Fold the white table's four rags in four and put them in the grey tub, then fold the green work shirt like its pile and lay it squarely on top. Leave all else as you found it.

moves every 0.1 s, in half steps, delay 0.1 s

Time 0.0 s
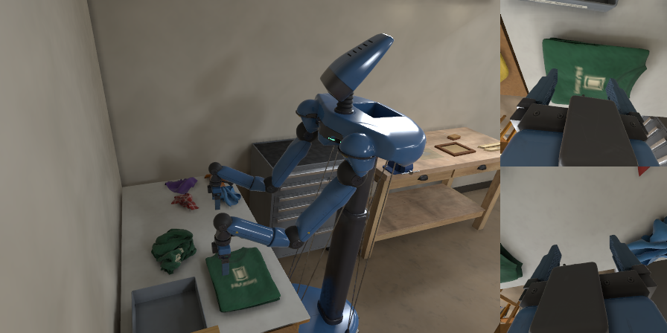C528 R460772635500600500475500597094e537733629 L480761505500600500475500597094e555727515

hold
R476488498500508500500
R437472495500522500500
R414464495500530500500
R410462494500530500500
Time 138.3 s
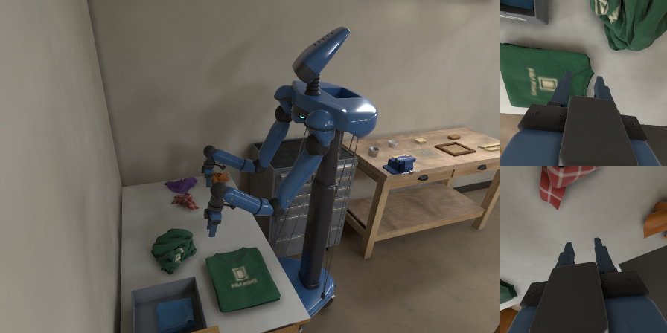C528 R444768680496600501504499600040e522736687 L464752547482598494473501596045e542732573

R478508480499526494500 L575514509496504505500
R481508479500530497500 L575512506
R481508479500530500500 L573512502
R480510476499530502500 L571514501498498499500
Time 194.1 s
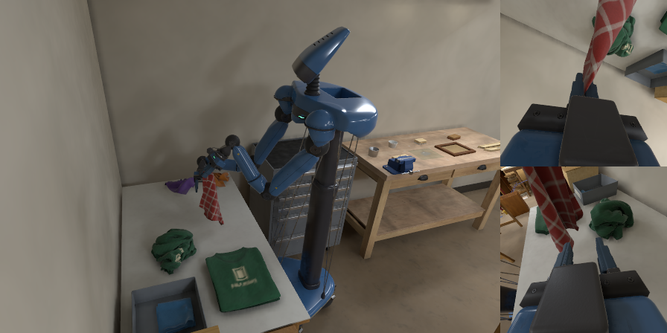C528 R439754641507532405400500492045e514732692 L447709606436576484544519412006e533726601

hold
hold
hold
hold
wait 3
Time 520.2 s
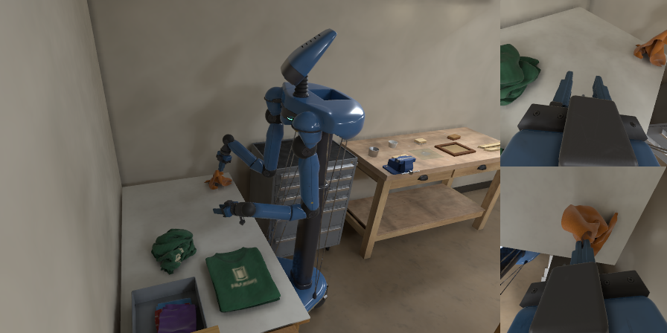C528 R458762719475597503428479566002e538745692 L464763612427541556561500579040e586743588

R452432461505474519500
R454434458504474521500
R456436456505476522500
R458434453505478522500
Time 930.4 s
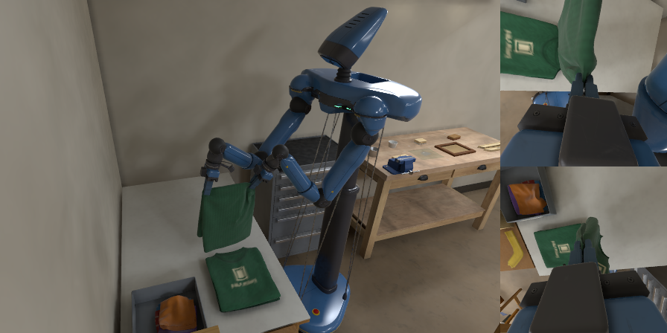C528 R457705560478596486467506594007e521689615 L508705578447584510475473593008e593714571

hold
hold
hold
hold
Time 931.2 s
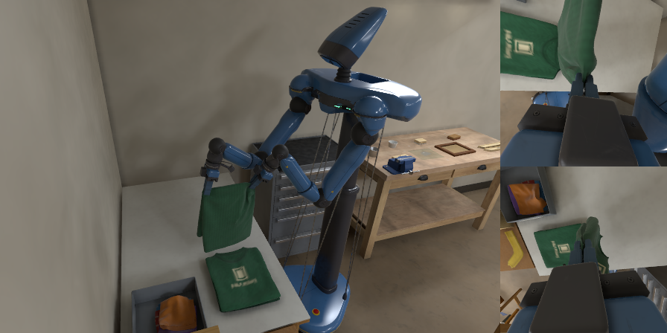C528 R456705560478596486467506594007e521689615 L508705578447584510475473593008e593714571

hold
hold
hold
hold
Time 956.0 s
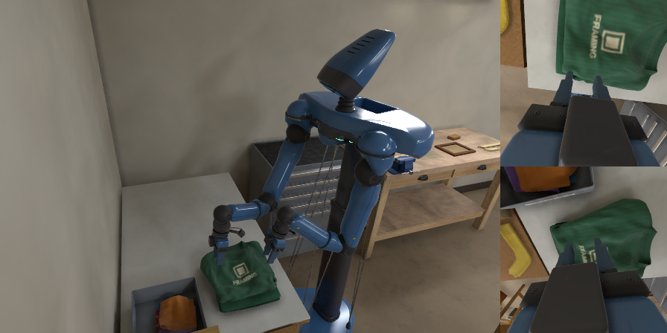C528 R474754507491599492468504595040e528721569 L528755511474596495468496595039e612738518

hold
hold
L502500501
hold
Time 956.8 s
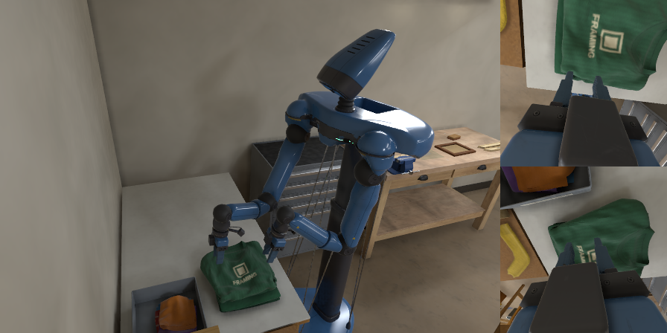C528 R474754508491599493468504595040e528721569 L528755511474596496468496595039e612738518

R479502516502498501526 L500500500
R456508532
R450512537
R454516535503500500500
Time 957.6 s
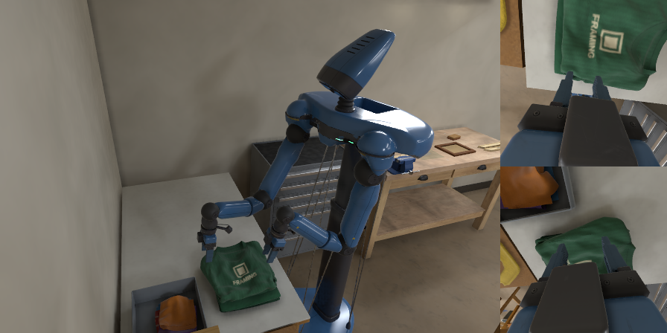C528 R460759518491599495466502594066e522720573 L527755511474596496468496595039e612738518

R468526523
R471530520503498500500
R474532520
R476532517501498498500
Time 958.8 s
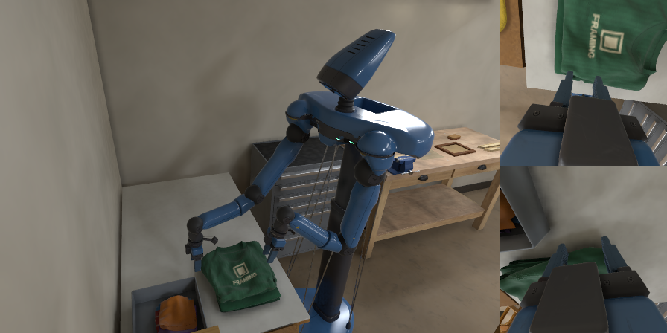C528 R445786528496600499464500593066e512714574 L527755511474596496468496595039e612738518

R500528500
hold
R500500500
hold
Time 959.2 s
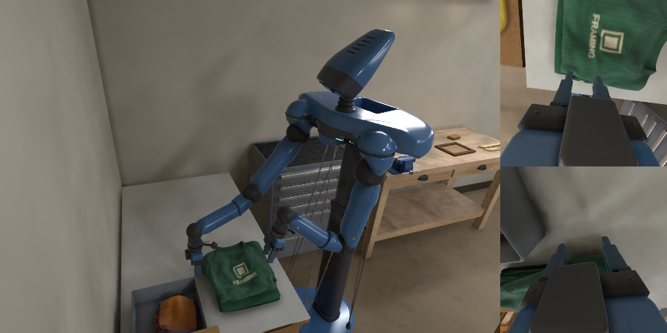C528 R445792528497600499463499593066e510711572 L527755511474596496468496595039e612738518

R503498500
R509500502500500497500
R516502505501500496500
R518504507502502494500
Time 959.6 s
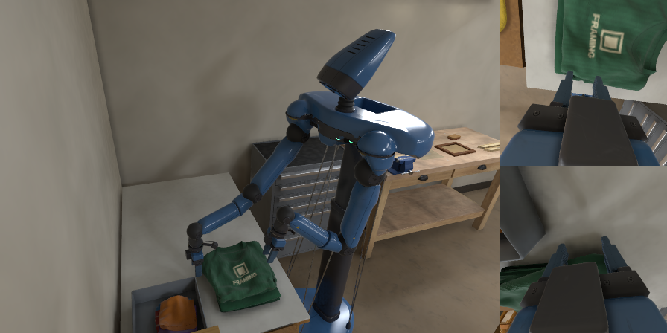C528 R447792528498600499463500593066e510711573 L528755511474596496468496595039e612738518

R519502505501502493500
R518500507501500493500
R519500508502500494500
R519500508502500494500
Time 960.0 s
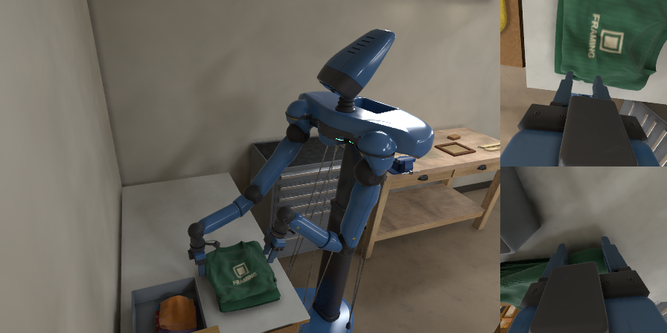C528 R451793530503600501464501593066e512713574 L527755511474596496468496595039e612738518

R519500508501500493500
R518498507501500493500
R518498507502500494500
R521498506502500494500
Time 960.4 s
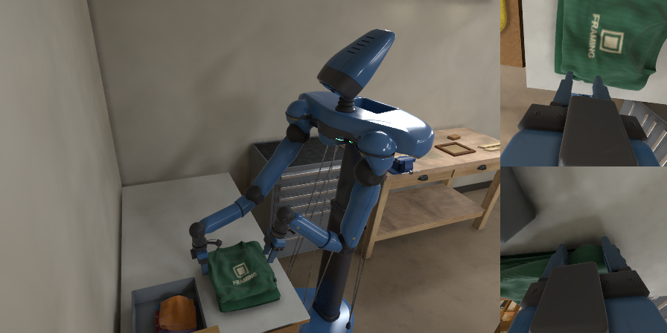C528 R455793531508600502464501593066e513715575 L527755511474596496468496595039e612738518

R521498506501500493500
R512500504501500496500
hold
hold
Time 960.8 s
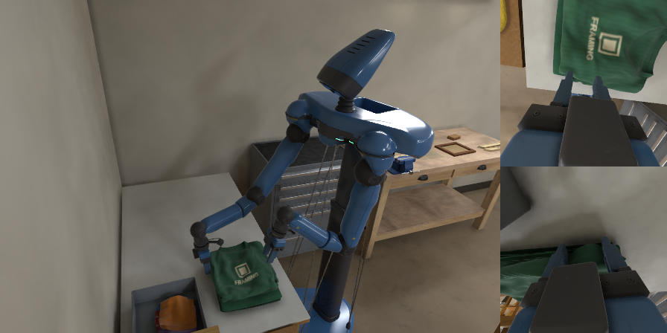C528 R457793532511599502465502593066e515717576 L527755511474596496468496595039e612738518

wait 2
R478494495500498503500
R459488490499498507500
R462484490498500509500
R475482495498500509500
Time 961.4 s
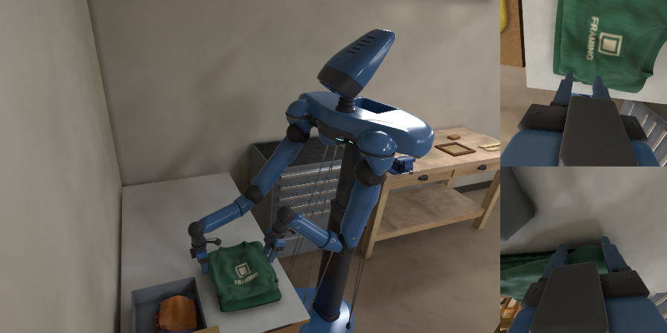C528 R453791531509600502464501593066e511713574 L528755511474596496468496595039e612738518

R486472499498500509500
R495464503498500509500
R497456507498500509500
R497452510498500509500
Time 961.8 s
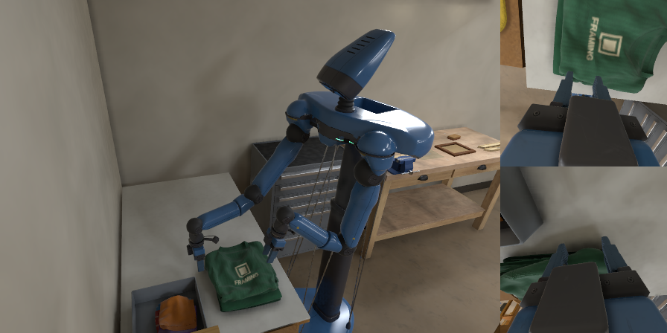C528 R449786531502600501464500593066e513715575 L527755511474596496468496595039e612738518

R497454510498500506500
R497460510498500506500
R496464512499498504500
R499468514500494503500
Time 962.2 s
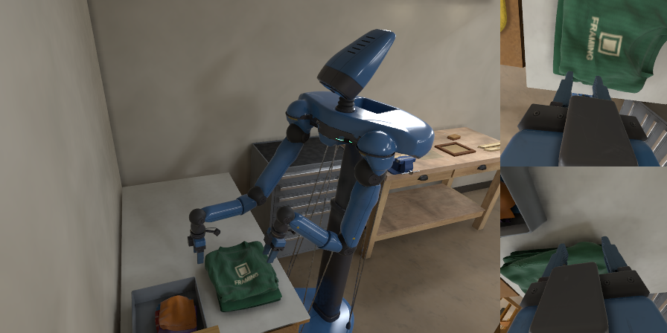C528 R448776533496600499464500593066e517719578 L528755511474596496468496595039e612738518

R502470517500494503500
R506472521500494503500
R511472522502494501500
R514474524502492501500
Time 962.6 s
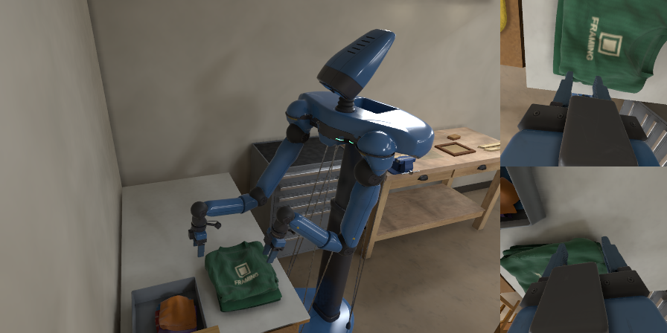C528 R449769536494600499460499592066e519721581 L527755511474596496468496595039e612738518

R517474527500492503500
R519476531500494500500
R520476532500494500500
R524478534502494501500
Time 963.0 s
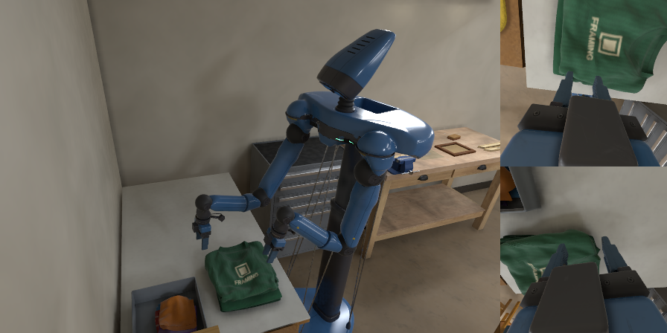C528 R452763542493600498455498589066e522725584 L527755511474596496468496595039e612738518

R527480537500494503500
R528482538500492503500
R528484541499492504500
R525488539497494507500
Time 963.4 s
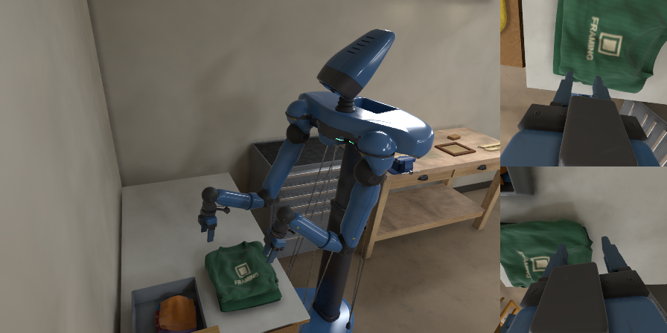C528 R458758550491600498450497587066e528729589 L527755511474596496468496595039e612738518

R517494524
hold
hold
hold
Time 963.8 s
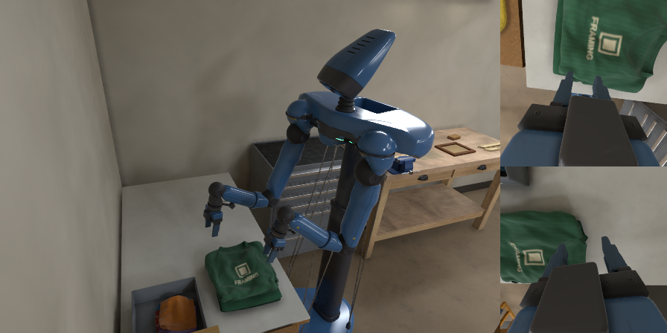C528 R462757556487599496448497585066e533732593 L528755512474596496468496595039e612738518

hold
R500498500
R500498500
hold
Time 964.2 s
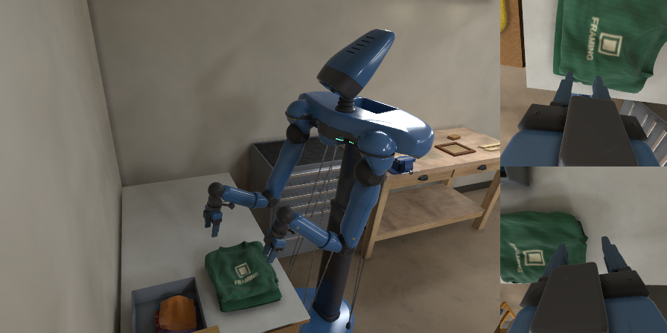C528 R461757556488599496448497585066e532732593 L527755511474596496468496595039e612738518

hold
hold
B496501500
R500500500 B484502500
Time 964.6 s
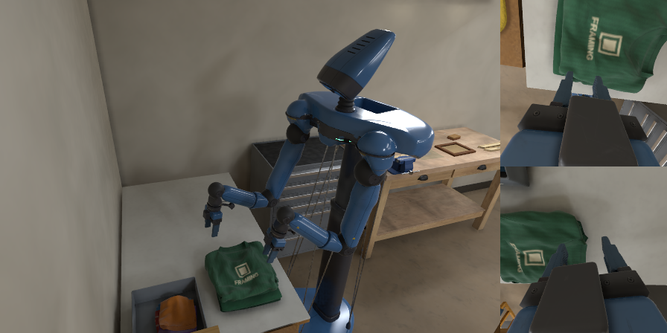C528 R461757556488599496448497585066e532732593 L528755511474596496468496595039e612738518

B470504500
B463505501
B467504501
B480502500
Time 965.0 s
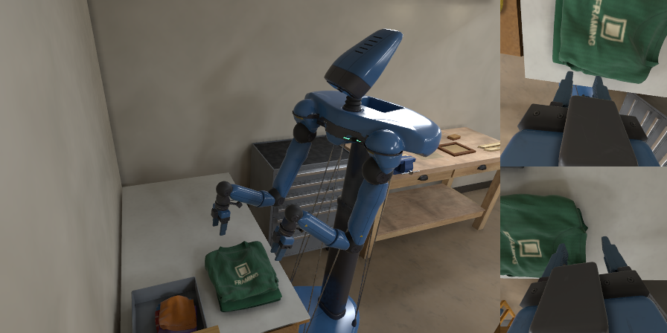C528 R473757561488599496448497585066e542732597 L539755516474597496468496595039e622738522

R493504497500500500500
hold
hold
hold
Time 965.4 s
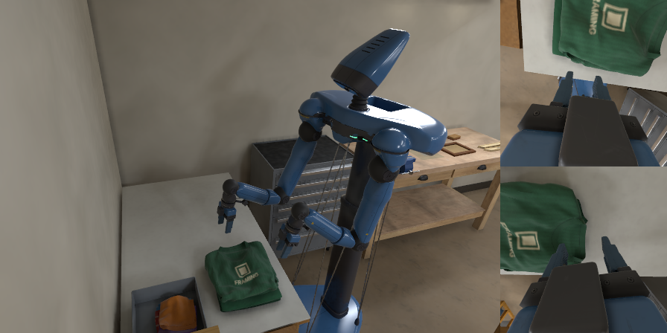C528 R476757562487599496448497585066e547732600 L542755518474596496468496595039e627738524

hold
hold
hold
hold
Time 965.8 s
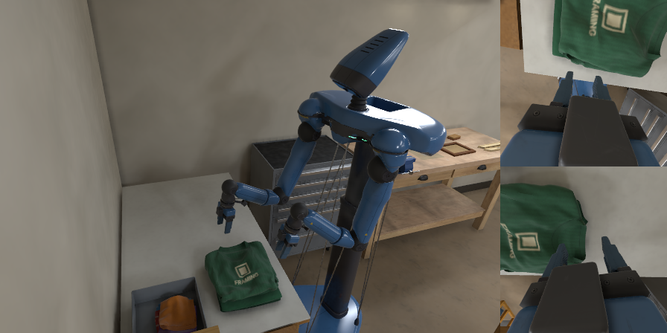C528 R477756562487599496448497585066e547732599 L543754518474596495468496595039e626738524

hold
R493504502500500500500 L493504499501500498526 B500500500
R495496532499500504500 L497502516501500496500
R497490564497500507500 L501502534501500493500
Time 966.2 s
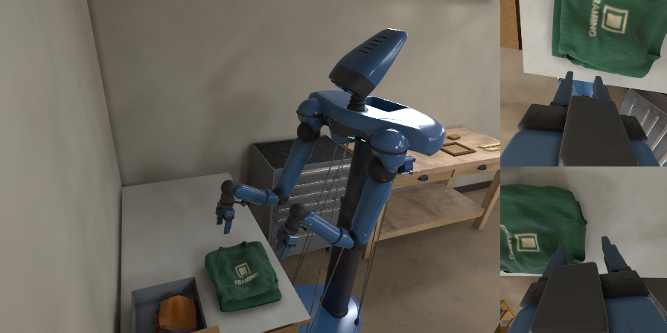C528 R475757563487599496448497585066e547732600 L541755518475597496468495595039e626738524

R498490578497500507500 L500506544502500494500
R495494579 L495512545505502497500
R492498576502500501500 L490516544505502494500
R492498573 L492516545505500491500
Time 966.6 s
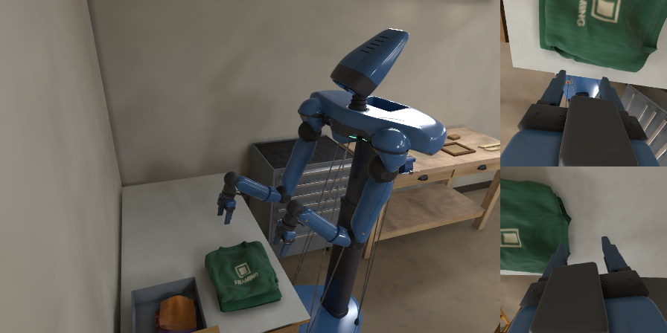C528 R474755580483598494448496585066e551734606 L541757528479598498468495595065e624738525

R495498573502502504500 L493518546503500490500
R498496576501502508500 L497520549503500490500
R502498577501504506500 L498520553503500493500
R504498578501508498500 L499522556501500493500
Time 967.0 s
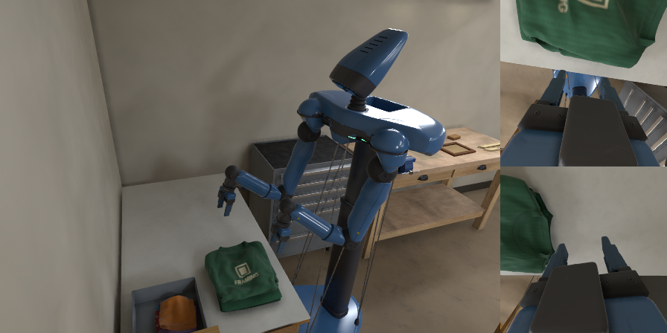C528 R473755596479598495449494586066e554735612 L540762538487599501468495595065e620737527

R504500578500508497500 L497528557499500489500
R502500574499508502500 L497532557499500486500
R504502575499508504500 L498536560499500489500
R505500571499508504500 L496534559501502493500
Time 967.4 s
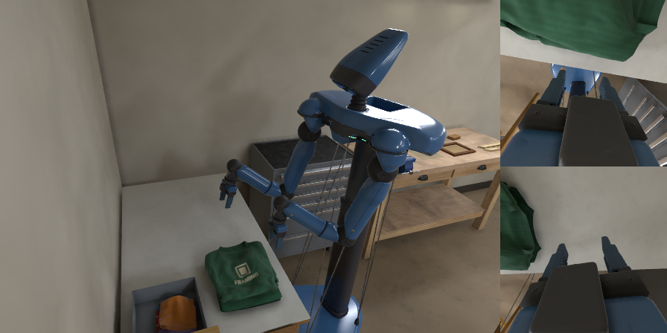C528 R474755613479598495454495589066e556736616 L539768551495600499467499595065e615736530

R506498543 L499520536
L501506511500500500500
hold
hold
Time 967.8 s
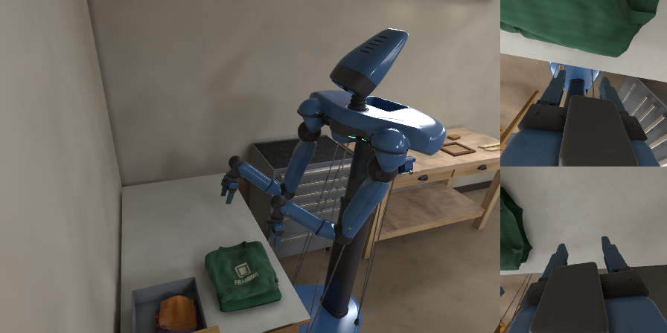C528 R475755621477597495457495590066e558736618 L539772558497600499468500595065e613736532

hold
hold
hold
L498498499
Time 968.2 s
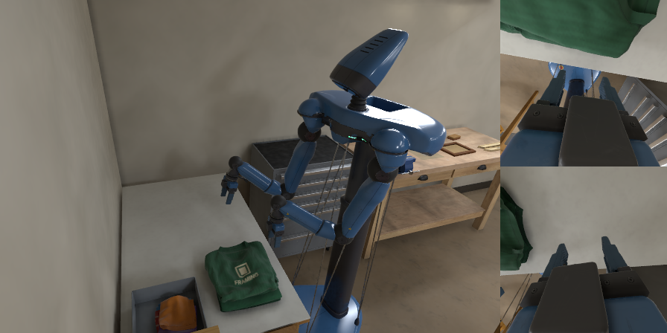C528 R475755621477597495457494590066e558736618 L539772557497600499468500595065e613736532

hold
hold
hold
R500500500 L505514494500500500522
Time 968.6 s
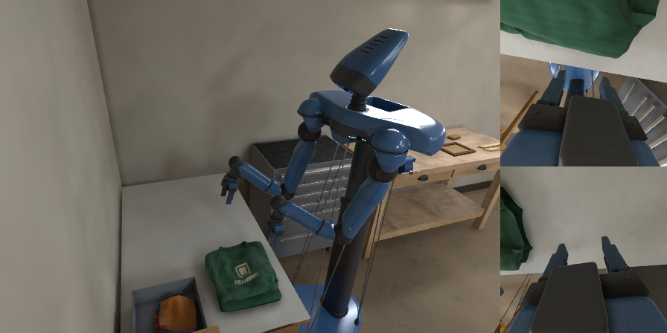C528 R475755621477597495457494590066e558736618 L539772557497600499468500595065e613736532

L507530488500502500500
L507536485
L506534487500502500500
L506536489500502500500
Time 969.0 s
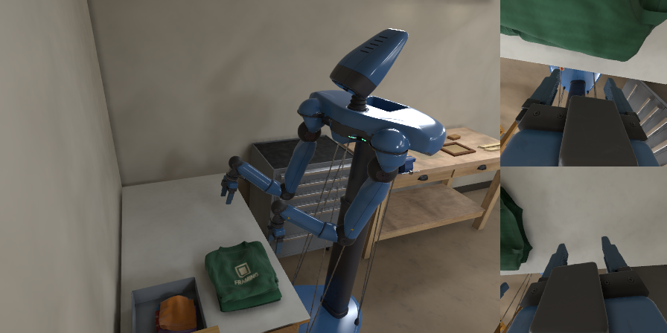C528 R475755621477597495457494590066e558736618 L540778555498600499469500595087e615736531

L503536490500502500500
L502536491499502502500
L501536493
L498536496500502503500
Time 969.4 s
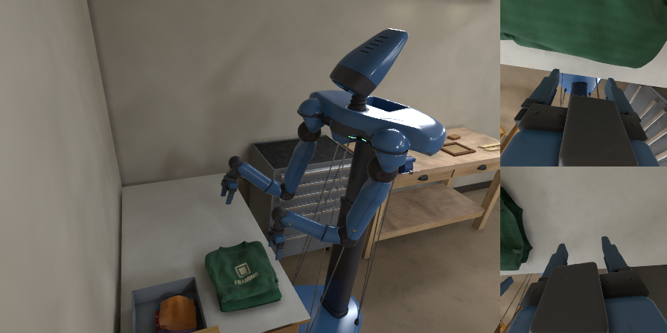C528 R475755621477597495457494590066e558736618 L540787552497600499470500595087e618737530

L497534497499500504500
L500520497
hold
hold
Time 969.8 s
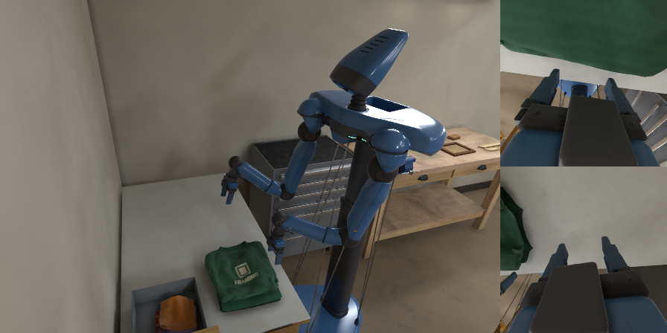C528 R475755621477597495457494590066e558736618 L540792552496600498470500595087e619737529

L500500500
L497500500
L491500498502500501500
L485500496500500503500
L484500495499500504500
